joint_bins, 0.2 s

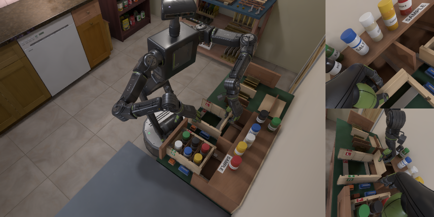R joints 47 63 -23 115 97 -87 -19, 408 -258 264, 0 1 -100, 48 88 0, 96, tips 15 -12 123, 21 106 124, 4 106 125, -13 107 122, -28 104 102. L joints 102 15 -109 91 75 -63 84, 523 -17 167, -18 -10 -98, -98 2 18, 5, tips 19 -36 125, 22 -58 122, 2 -54 122, -10 -40 66, -21 -39 60. Torso joints 457. Base. Camera 823 -782 1213, -46 40 -79, 66 75 -1

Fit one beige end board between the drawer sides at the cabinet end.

128 128 128 128 128 128 128 255 128 128 128 128 128 128 128 128 128 128 128 128 128 128 128 123 127 126 127 122 131 131 0 128 128 128 128 128 128 128 128 128 128 128 128 128 128 128 128 128 128 128
